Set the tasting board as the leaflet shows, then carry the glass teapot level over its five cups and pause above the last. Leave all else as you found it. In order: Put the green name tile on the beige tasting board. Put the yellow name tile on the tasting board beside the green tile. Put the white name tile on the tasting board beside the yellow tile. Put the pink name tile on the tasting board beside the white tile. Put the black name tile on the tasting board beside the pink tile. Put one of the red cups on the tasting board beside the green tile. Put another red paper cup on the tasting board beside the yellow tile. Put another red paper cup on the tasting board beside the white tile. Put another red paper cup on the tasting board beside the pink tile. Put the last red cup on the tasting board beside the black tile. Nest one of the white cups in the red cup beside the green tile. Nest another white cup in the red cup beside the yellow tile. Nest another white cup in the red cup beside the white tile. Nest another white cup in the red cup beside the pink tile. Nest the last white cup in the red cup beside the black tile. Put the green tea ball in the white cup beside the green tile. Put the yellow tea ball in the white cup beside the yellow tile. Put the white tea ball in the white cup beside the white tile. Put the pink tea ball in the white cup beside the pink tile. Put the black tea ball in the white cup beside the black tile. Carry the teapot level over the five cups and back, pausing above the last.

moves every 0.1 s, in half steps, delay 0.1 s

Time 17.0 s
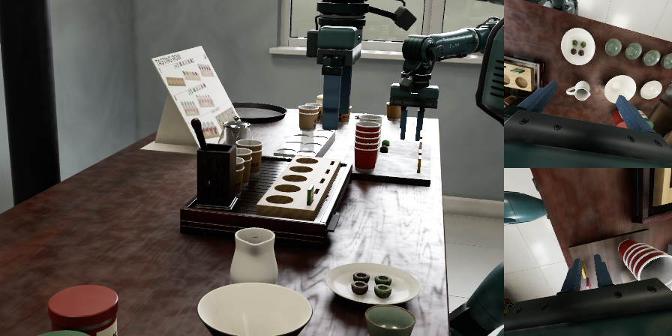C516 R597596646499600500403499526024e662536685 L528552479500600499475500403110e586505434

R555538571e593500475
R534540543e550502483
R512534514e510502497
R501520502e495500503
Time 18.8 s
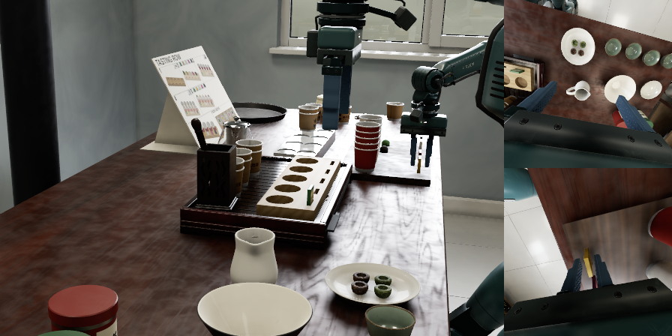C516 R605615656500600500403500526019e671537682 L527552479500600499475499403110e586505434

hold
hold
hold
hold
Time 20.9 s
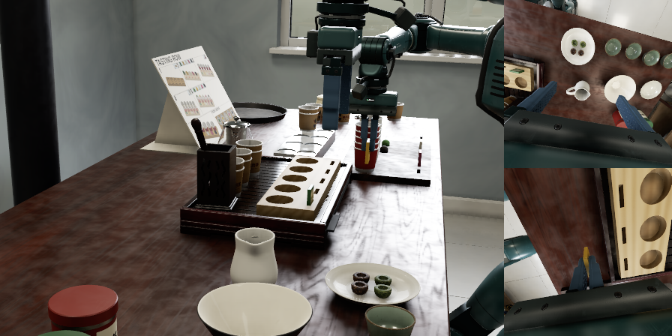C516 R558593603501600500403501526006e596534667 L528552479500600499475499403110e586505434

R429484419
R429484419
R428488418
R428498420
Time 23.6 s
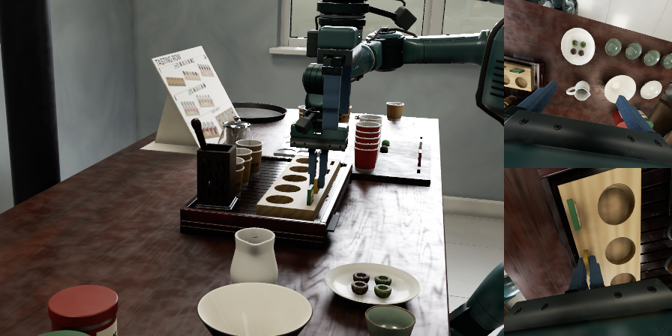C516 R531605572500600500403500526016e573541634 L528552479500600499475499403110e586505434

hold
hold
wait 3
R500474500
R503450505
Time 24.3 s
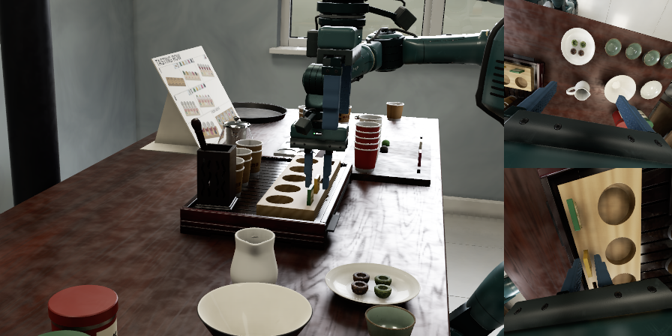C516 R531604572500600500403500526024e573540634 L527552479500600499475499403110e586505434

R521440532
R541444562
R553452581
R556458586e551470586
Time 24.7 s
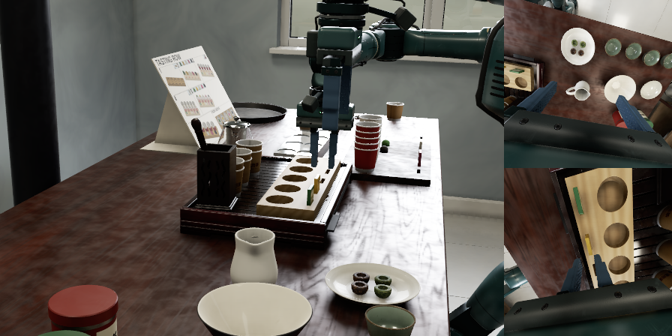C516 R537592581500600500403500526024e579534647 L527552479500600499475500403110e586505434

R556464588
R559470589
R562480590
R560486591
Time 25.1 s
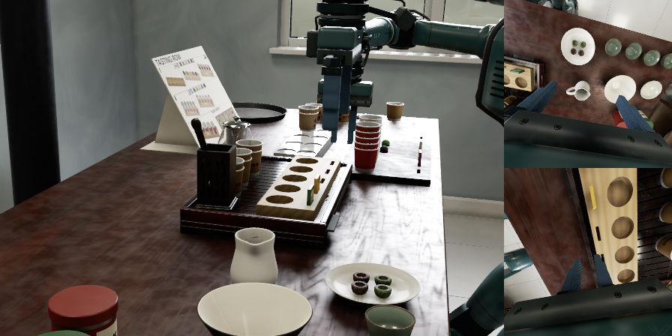C516 R549585600499600500403499526024e593530664 L527552479500600499475500403110e586505434

R560494591
R561498592
R561502592
R561504592
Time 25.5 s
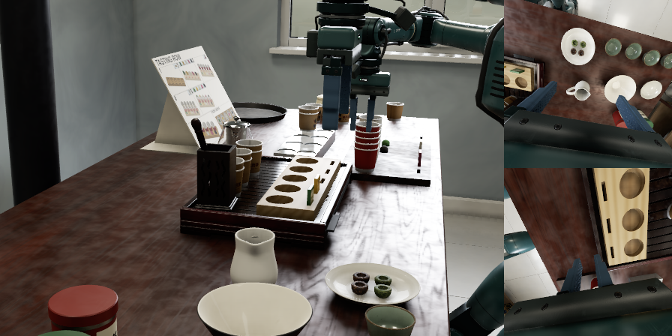C516 R562584619499600500403500526024e613532678 L527552479500600499475500403110e586505434

R560504591
R560502591
R560502591
R560504591
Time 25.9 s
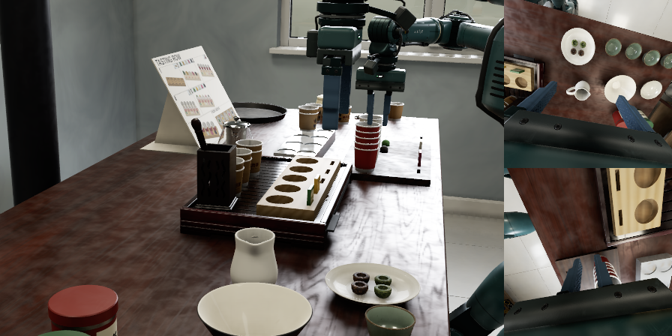C516 R575584639500600500403500526024e637534686 L527552479500600499475500403110e586505434

R560504591
R560502591
R558504591
R558506591
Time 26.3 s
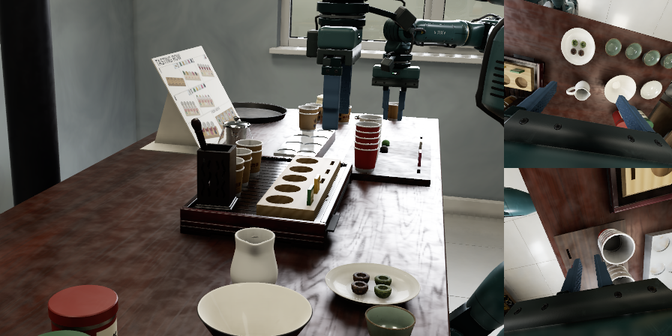C516 R588585658500600499403500525024e660536685 L528552479500600499475500403110e586505434

R558510591
R560516591e575510475 Le500498500
R559524589
R556530586
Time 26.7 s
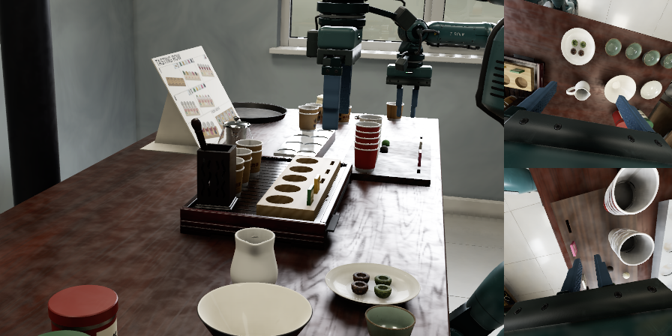C516 R600588678500600499403500526024e677537680 L528552479500600499475500403110e586505434

R556538586
R554542583
R552546579e528504484
R546546568e517508489
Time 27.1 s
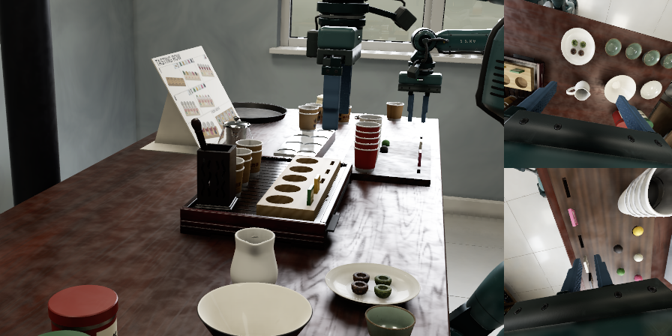C516 R612596696500600499403500526024e685537676 L528552479500600499475500403110e586505434

R528544542
R510536515
R500520500
hold
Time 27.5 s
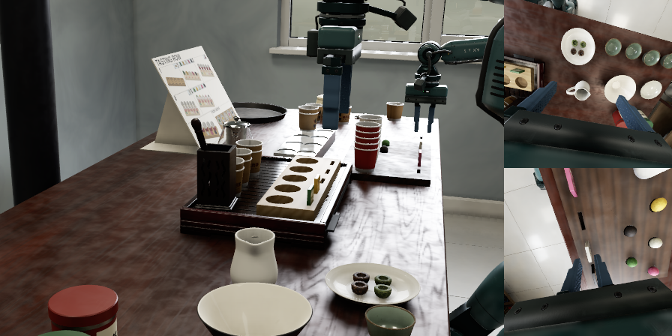C516 R617605703500600500403500526024e686538675 L527552479500600499475500403110e586505434

hold
hold
hold
R498522501
R497542499
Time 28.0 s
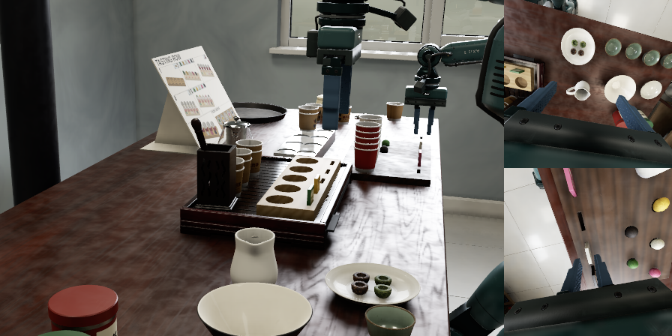C516 R617605703500600500403500526024e685538676 L528552479500600499475500403110e586505434

R497550499
R500542500
R500526500
hold
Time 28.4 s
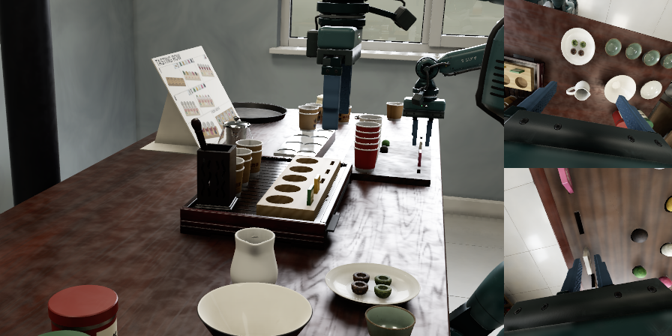C516 R617615703500600500403500526024e683537677 L527552479500600499475499403110e586505434

hold
R501498502500500500476
hold
R500500500
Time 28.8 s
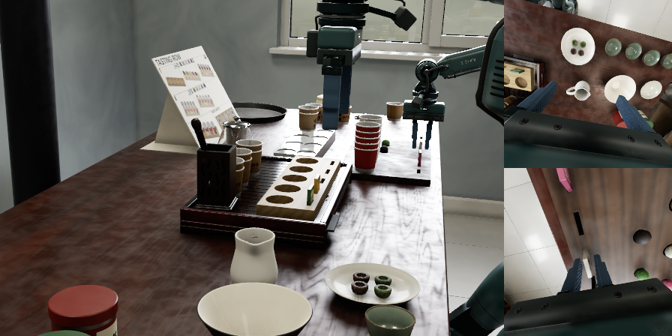C516 R617615703500600500403500526014e683537677 L528552479500600499475499403110e586505434

hold
hold
hold
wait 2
R500476500
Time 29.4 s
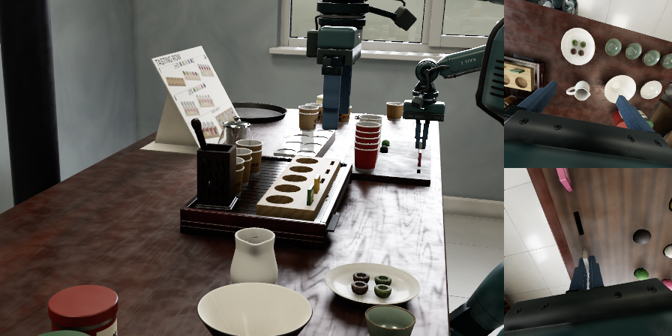C516 R617615703500600500403500526006e683537677 L528552479500600499475499403110e586505434

R498450496
R487428484e512504494
R476416467e502506499
R465412453e489506505
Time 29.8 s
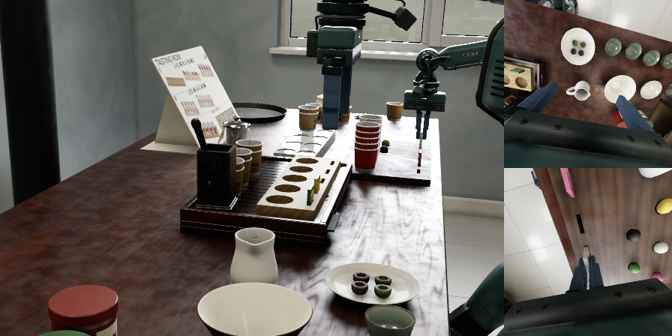C516 R615604701500600500403500526006e685538676 L528552479500600499475499403110e586505434

R456416441
R452426433
R448436425
R443448419
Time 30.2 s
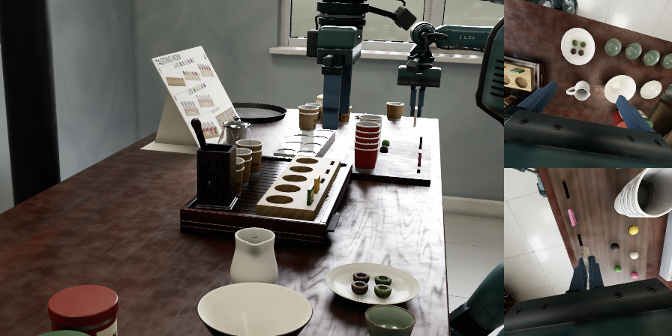C516 R606586688500600500403500526006e679537679 L527552479500600499475499403110e586505434

R438460415
R436474411
R434486410
R435494408
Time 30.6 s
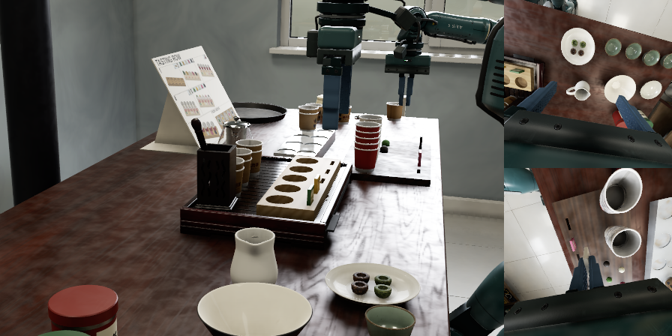C516 R593579669500600500403500526006e663535684 L528552479500600499475499403110e586505434

R435498408
R435500408e397488506
R435500408e390480496
R433500409e389484490
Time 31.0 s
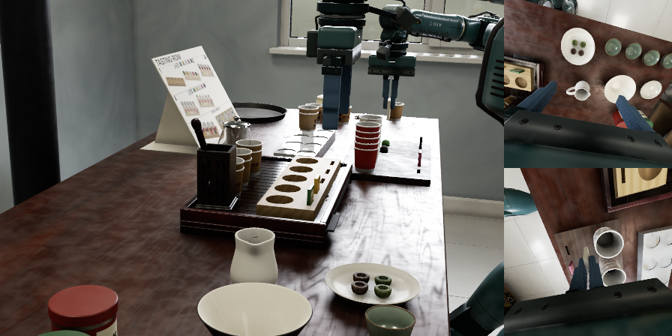C516 R578578650500600500403500525006e640532686 L528552480500600499475499403110e586505434

R434500410e388486479
R435500408e388490470
R435500408e390490460
R435500408
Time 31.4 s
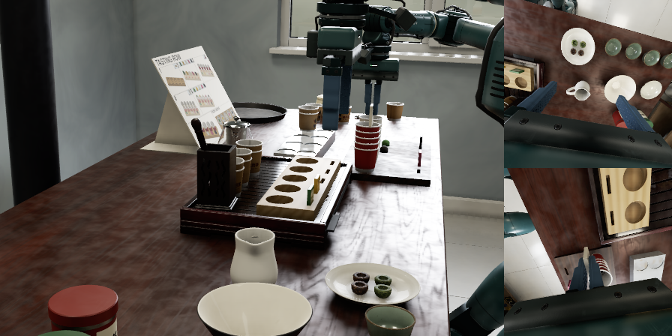C516 R564578630501600500403501525006e615530680 L527552480500600499475499403110e586504434

R435504410
R434510410
R435520412
R438534415
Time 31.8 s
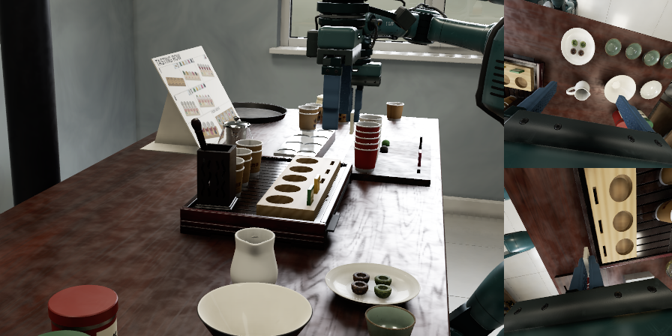C516 R550580610501600500403501526006e595530666 L528552479500600499475499403110e586505434

R442546417
R446558426
R455564438
R473556465
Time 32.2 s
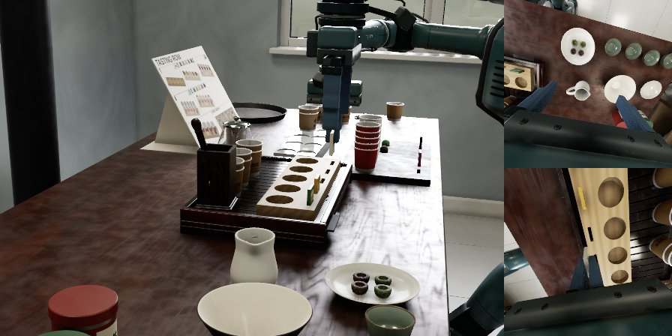C516 R538590593501600500403501526006e582535652 L527552479500600499475499403110e586505434

R490540489
R499522503
Re501496502
hold
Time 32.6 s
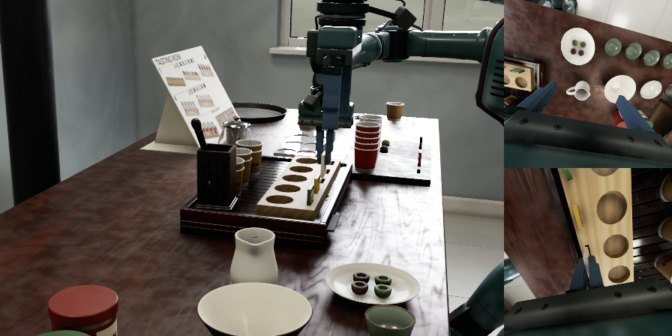C516 R536597590500600500403500526006e581537650 L528552480500600499475499403110e586505434

hold
L500500500
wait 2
R500508500
R499518503
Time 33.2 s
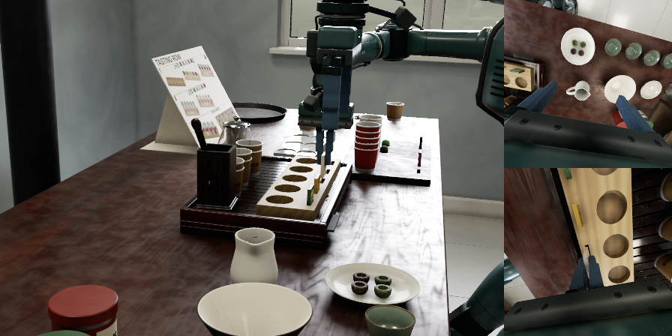C516 R536597590500600500403500526006e581537650 L527552479500600499475500403110e586505434

R499522503
R500520500
R502522499
R500526500
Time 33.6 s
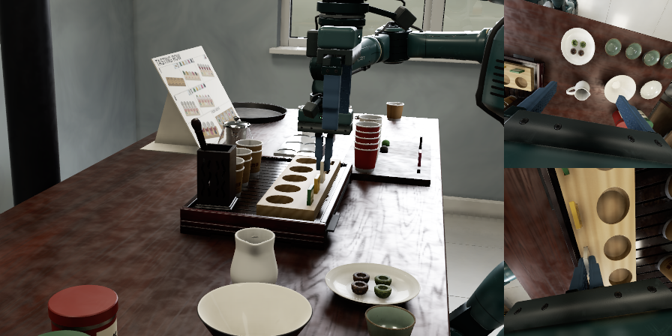C516 R536602591500600500403500526006e581540650 L527552479500600499475499403110e586504434

R500518500
hold
hold
R500500500500500500518
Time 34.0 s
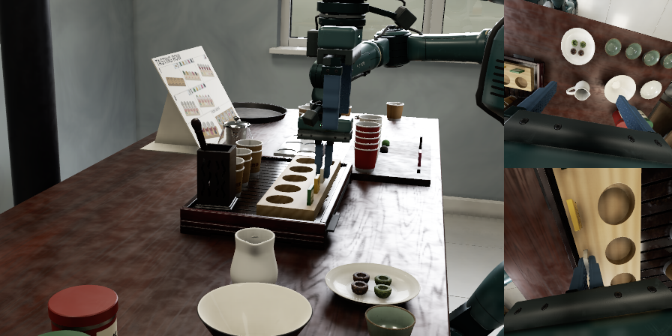C516 R536605591500600500403500526006e581541650 L527552479500600499475499403110e586504434

hold
hold
hold
hold
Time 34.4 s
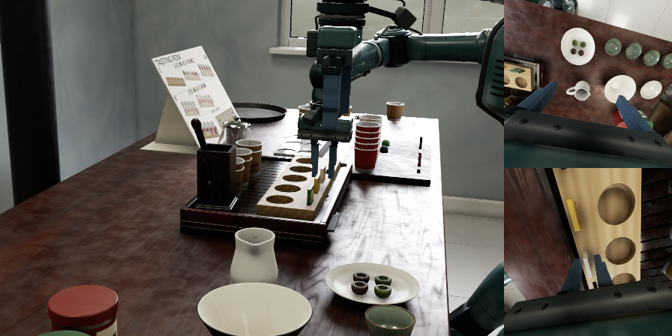C516 R536605591500600500403500526024e581541650 L527552479500600499475499403110e586504434

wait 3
R500476500
R505452504
R526444529
R549454556
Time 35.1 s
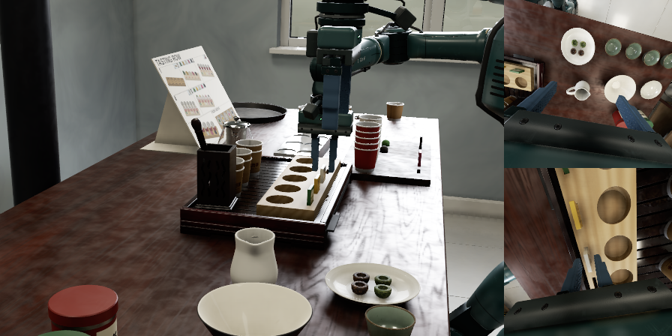C516 R537598591500600500403500526024e583537653 L527552479500600499475500403110e586504434

R564468573
R569480577
R572492578
R572498580
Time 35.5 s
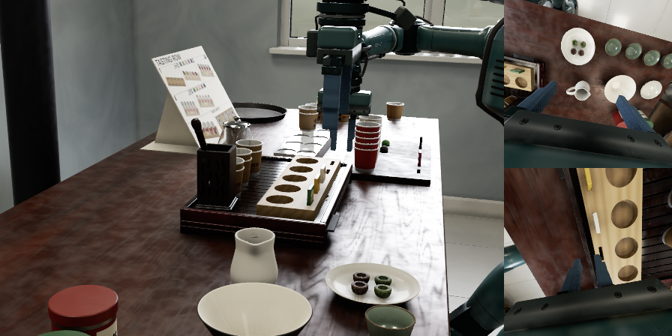C516 R550592607499600500403500526024e597535669 L527552479500600499475500403110e586505434

R572500580
R572500580
R572500580
R570500579
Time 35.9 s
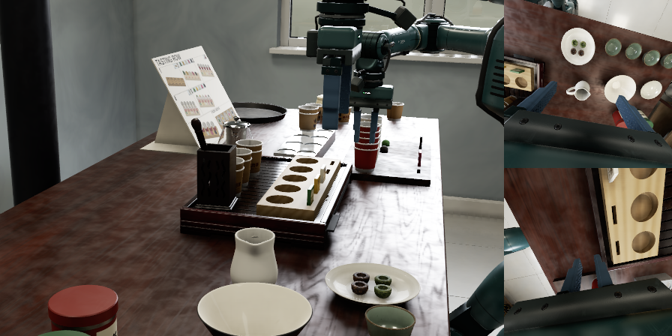C516 R566592624499600500403499526024e619535681 L527552479501600499475500403110e586505434

R570500579
R572502578
R572502578
R570500579
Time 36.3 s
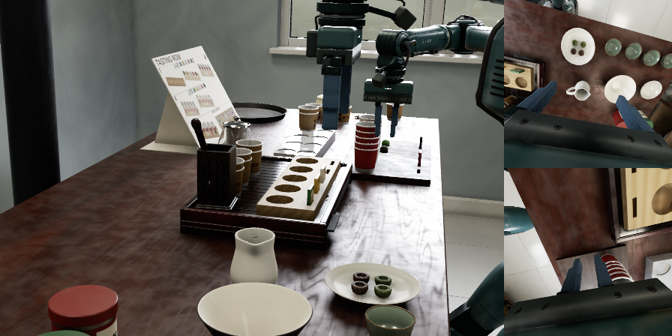C516 R581592641500600500403500526024e644536686 L527552479500600499475500403110e586505434

R570500579
R570502579
R569512577e608504474
R568524575e596508468 Le500504500
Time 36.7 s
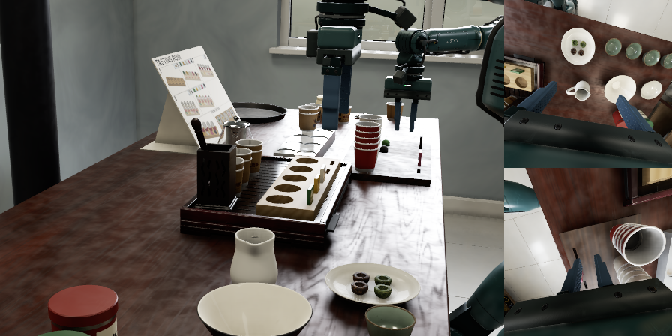C516 R596592658499600500403500525024e669536683 L527552479500600499475500403110e586505434

R562540567e581506465
R550548558
R531546534
R511536512
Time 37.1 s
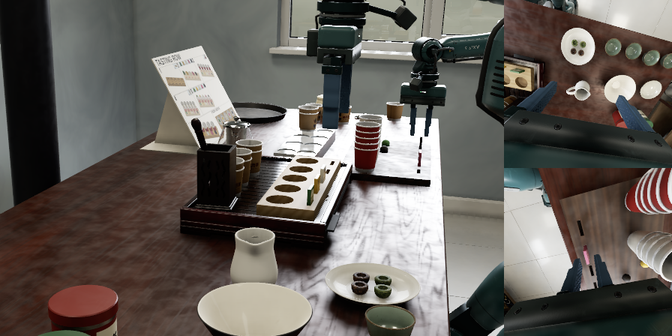C516 R608601671500600500403500526024e682536677 L528552479500600499475499403110e586505434

R500520500
hold
R500500500
R500500500
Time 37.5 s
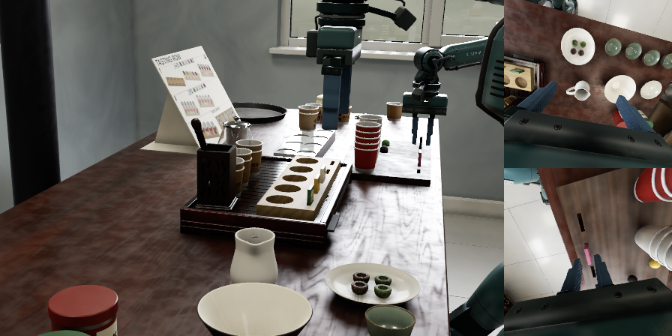C516 R608605671500600500403500526024e682536677 L527552479500600499475499403110e586505434

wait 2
R501522502
R502542504
R504550503
R502544499
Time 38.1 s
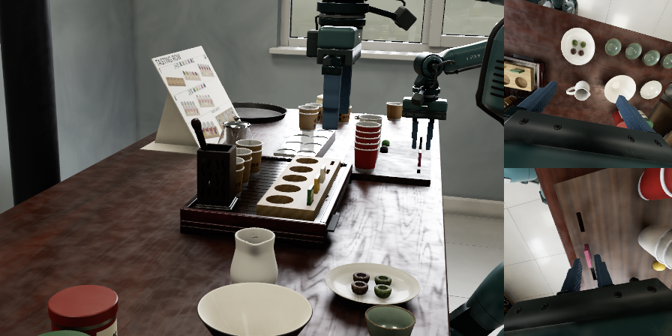C516 R609611672500600500403500526024e680536678 L527552479500600499475499403110e586505434

R500528500
hold
R500500500
R501498497500500500476
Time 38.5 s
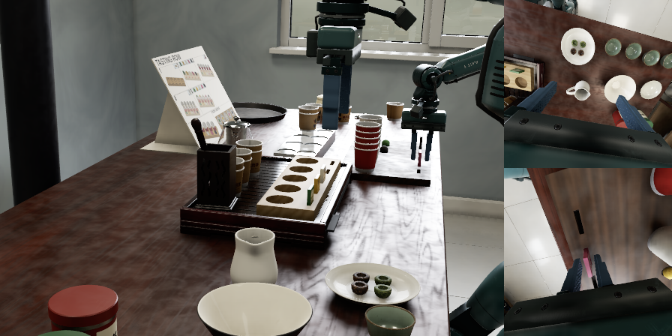C516 R609616672500600500403500526024e679536679 L527552479500600499475499403110e586505434

hold
R500500500
hold
hold
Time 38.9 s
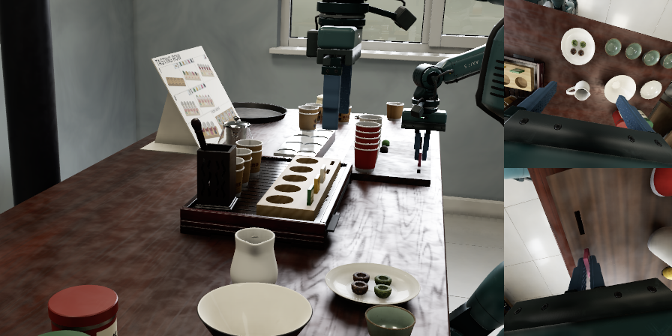C516 R609615672500600500403500526006e679536679 L527552479500600499475499403110e586505434

hold
hold
hold
R500476500
R497450499
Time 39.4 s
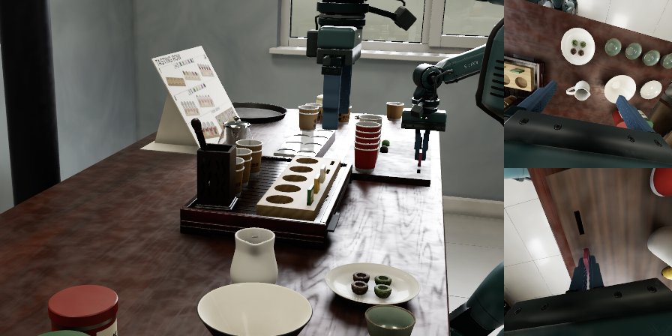C516 R609614672500600500403500526006e680536679 L527552480500600499475499403110e586505434

R485430488e503506496
R470424473e482510509
R458418463
R453418457
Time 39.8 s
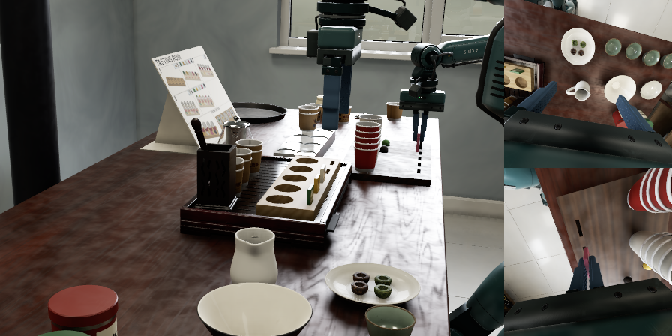C516 R603598667500600500403500526006e677537680 L527552479500600499475499403110e586505434

R446424451
R441432447
R436440441
R432450438
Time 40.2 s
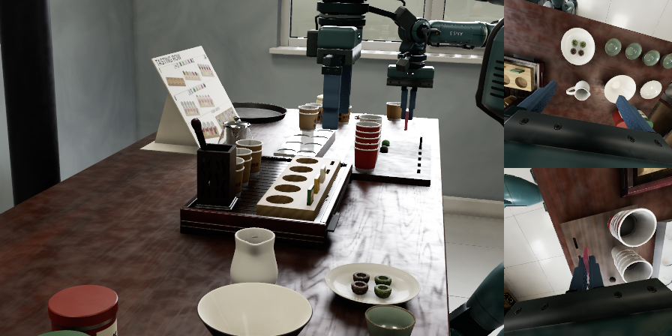C516 R591582655500600500403500525006e660535685 L527552479500600499475499403110e586505434

R428462434
R424474431e382476498
R423484429e387474491
R423492429
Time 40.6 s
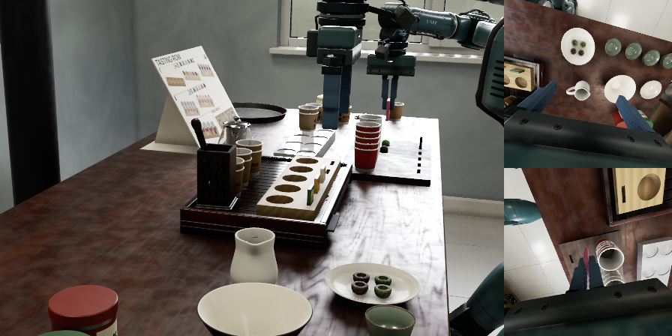C516 R575576641500600500403500526006e635531685 L527552479500600499475499403110e586505434

R423504429
R423512429
R423524429
R427534432
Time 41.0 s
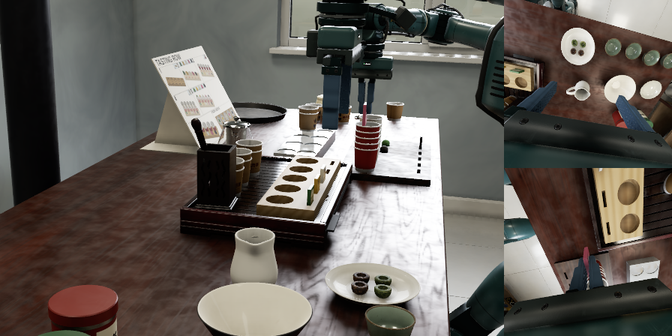C516 R559578626501600500403501526006e612530678 L527552479500600499475499403110e586505434

R430546435
R433552440
R439560446e437516452
R448562452e449520457
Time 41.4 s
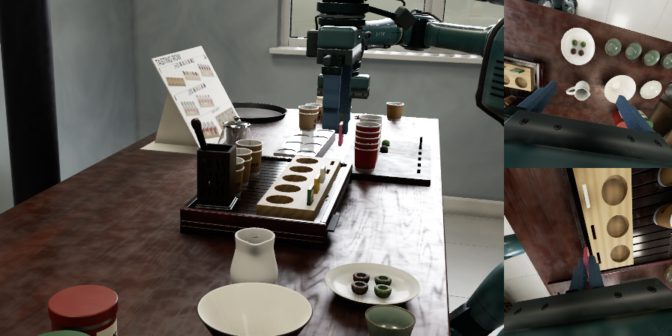C516 R545589612501600500403501526006e595533667 L527552479500600499475499403110e586505434

R467552472
R489538492
R499522503
hold
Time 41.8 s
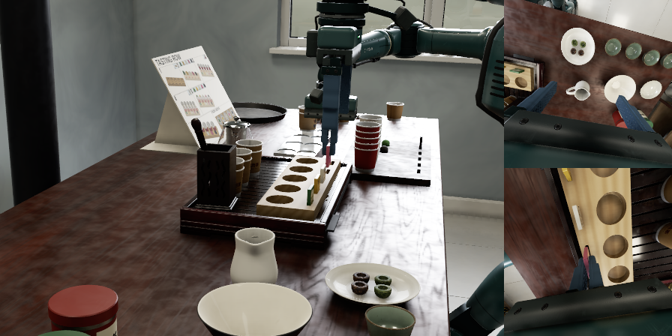C516 R540598609500600500403500526006e591537663 L527552479500600499475499403110e586505434

hold
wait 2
R498508501
R499518503
R501522502
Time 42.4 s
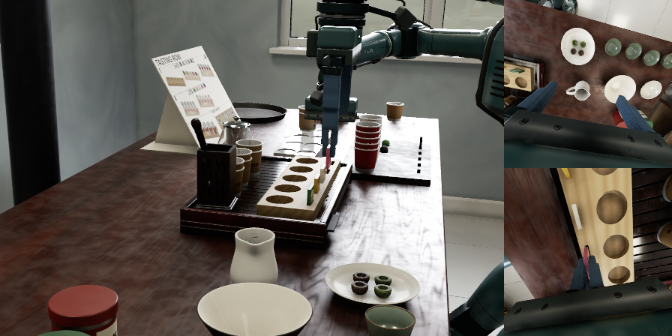C516 R540599609500600500403500526006e591538663 L527552479500600499475499403110e586505434

R500522500
R500524500
R500524500
R500516500
